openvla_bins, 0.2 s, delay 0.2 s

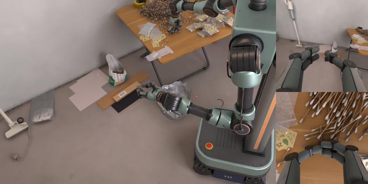R 260 -436 2092, 3 59 80, 77 -53 36, 0, tips 0 -8 130, 12 6 131, -12 6 131. L 21 -22 1503, -60 -29 75, 75 -54 39, 13, tips 0 16 145, 12 -15 146, -12 -14 147. Camera 1853, -10 -66 -75

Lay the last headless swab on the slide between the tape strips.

128 130 121 128 128 128 0 128 128 128 128 128 128 128 128 127 128 128 128 128 128 128 26 128 128 128 128 128 128 128 128 128
